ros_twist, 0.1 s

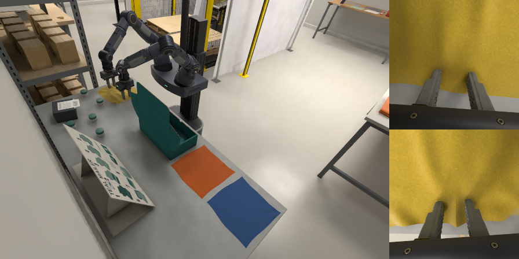R 547 -102 13, 0 0 -100, 99 11 0, 29. L 525 75 13, 0 0 -100, -99 -11 0, 36. Base. Camera 1037 1215 885, -53 -49 -69, -74 67 10

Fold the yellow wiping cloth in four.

right_twist: {linear: {x: 0.000, y: 0.000, z: 0.000}, angular: {x: 0.00, y: 0.00, z: 0.00}}
right_gripper: {position: 0.029}
left_twist: {linear: {x: 0.000, y: 0.000, z: 0.000}, angular: {x: 0.00, y: 0.00, z: 0.00}}
left_gripper: {position: 0.030}
cmd_vel: {linear: {x: 0.000, y: 0.000}, angular: {z: 0.00}}
